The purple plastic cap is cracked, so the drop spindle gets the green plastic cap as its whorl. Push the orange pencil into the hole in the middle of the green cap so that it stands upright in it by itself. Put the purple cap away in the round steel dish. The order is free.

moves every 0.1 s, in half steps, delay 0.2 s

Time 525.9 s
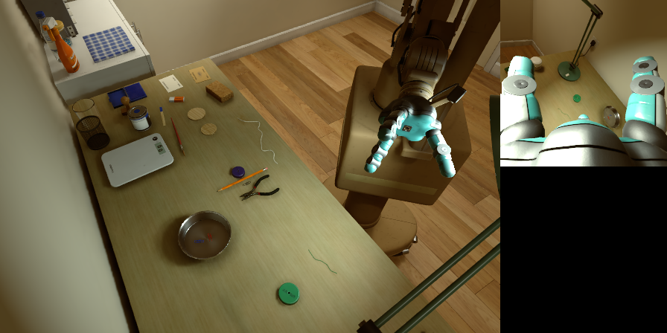C550 R566613350462529412408501540133t500420620i570540620m430540620e618533471

hold
R500504500e500504500
R500516500e500516500
R500532500e500532500
R500546500e497540494
R500554500e495542485
R500550500e496542491
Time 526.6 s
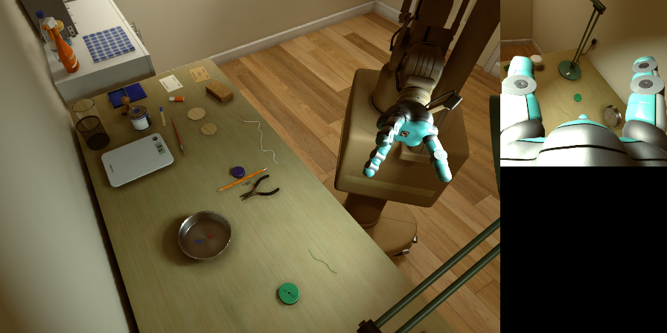C550 R566616350462529412408501540133t500420620i570540620m430540620e617536470

R500544500e499544497
R502540501e501544503
R500540500e501544503
R500540500e502544504
R500534500e505546515
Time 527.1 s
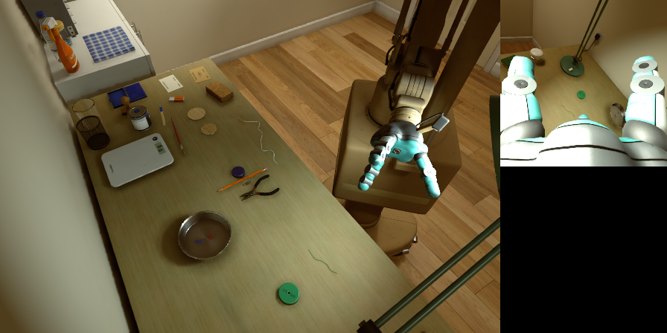C550 R566630350462529412408501540133t500420620i570540620m430540620e617547468

R500518500e506534517
hold
hold
hold
hold
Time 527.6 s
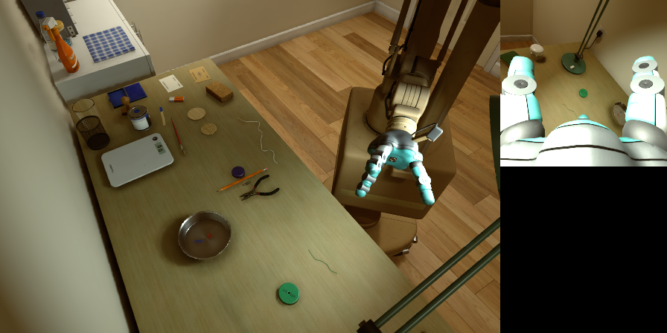C550 R566635350462529412408501540133t500420620i570540620m430540620e618556471

hold
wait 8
R482508515507506492500t500501500
R461518531512514484500t500504500i496498500m504498500
R444526546516520477500t500507500i493496500m507496500
R430532554520524470500t500510500i491495500m509495500
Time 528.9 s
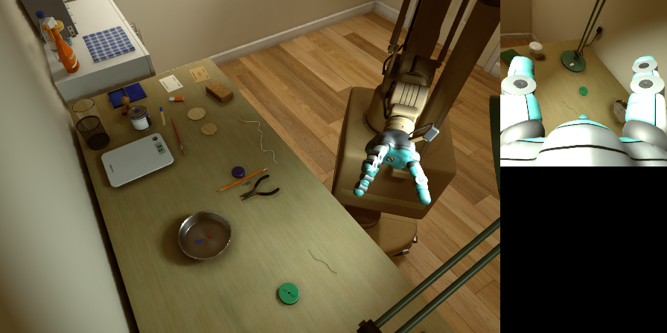C550 R564636351462531413409502541133t500420620i570540620m430540620e618556471

R417536563521528464500t500511499i491495499m509495499
R412540569519532460500t500511499i491495499m509495499
R408542572518532457500t500511499i491495499m509495499
R406542571516532456500t500511500i491495500m509495500
R405542572512530456500t500511500i490494500m510494500
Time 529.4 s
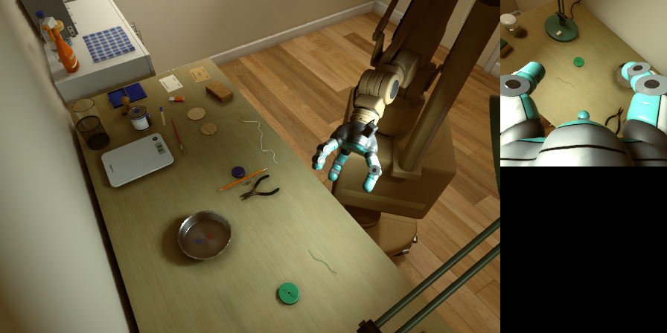C550 R544646367457558430425520563109t500435619i556533620m444533620e624556470

R405544572507530456500t500512500i489494500m511494500
R405544572503526455500t500512499i490494500m510494500
R405544572500524456500t500510497i490494497m510494497
R405542572497520457500t500505500i493496499m507496499
R406542571493518459500t500503499i500500501m500500501
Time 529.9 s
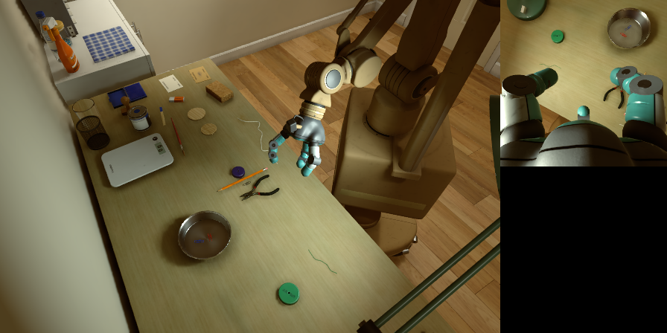C550 R520657386470576443455541579078t500452619i543525620m457525620e613554455

R405544572489514459500t500502499i499500500m501500500
R407546573485510461500t500504499i495497499m505497499
R407548573483506465500t500509497i486492494m514492494
R411550571481502468500t500500499i499499498m501499498
R420564562483498474500t500498500
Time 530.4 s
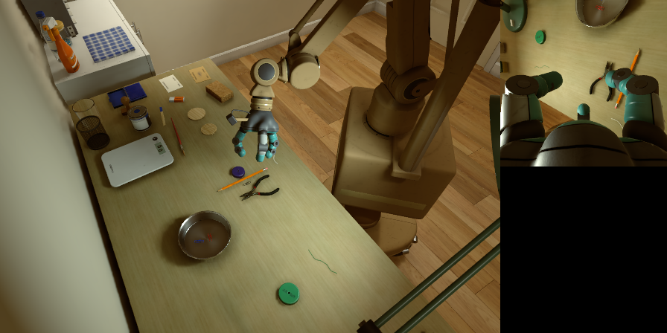C550 R496668404490577437483561577065t500458617i537522618m463522618e581559449

R433580552485496478500
R456586532490496485500
R478582518
R494568506
R499550502500500500500
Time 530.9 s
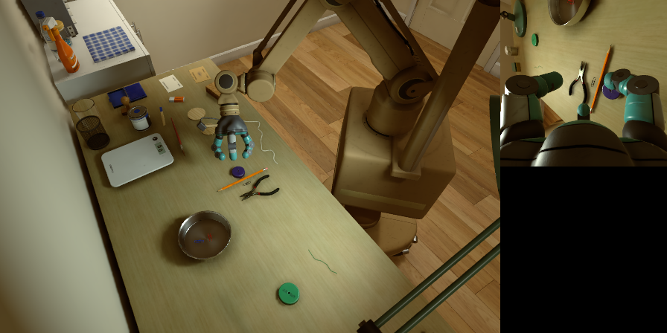C550 R480687417506568427494573568064t500457617i537521617m463521617e549577455

R500528500
hold
hold
hold
R500500500
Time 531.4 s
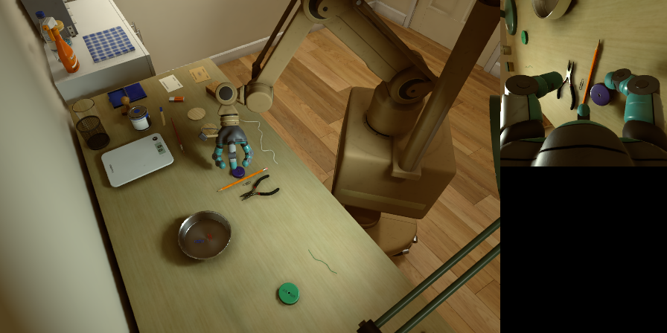C550 R479696418506568427494573568065t500457617i537521617m463521617e541585456

R504504500
R506508501
R507508500
R505508499
R507510500
R506510501
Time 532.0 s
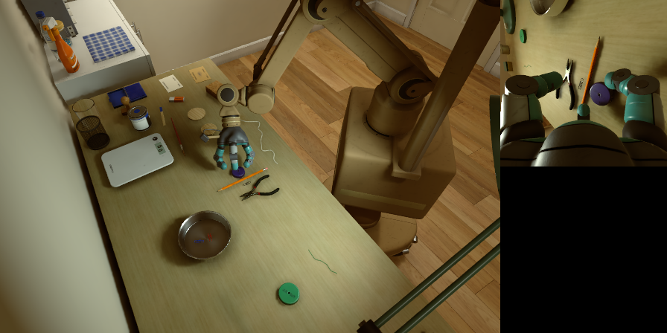C550 R480698418506568427494573568065t500457617i537521617m463521617e541586456

R506508501
R504508500
R503510499
R503510499
R505508499
